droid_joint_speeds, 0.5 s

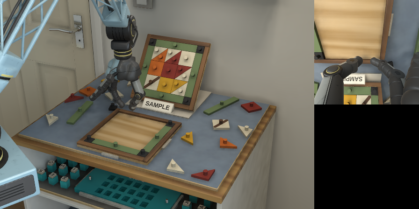R joints 4 33 30 114 -26 40 -74, 623 204 80, 1 0 -100, -45 89 -1, 19, tips 0 -23 176, 30 122 160, 0 20 178, -30 122 159. Torso joints 483. Base. Camera -130 -1101 864, 49 73 -47, 82 -57 -2

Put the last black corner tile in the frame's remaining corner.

[-0.28, 0.13, 0.02, -0.20, -0.05, 0.11, 0.12, 0.87, 0.000, 0.000, 0.000, 0.000, -0.001, 0.001, 0.000, 0.000, 0.000, 0.000, 0.002, -0.002, 0.000, 0.000, 0.000, 0.000]
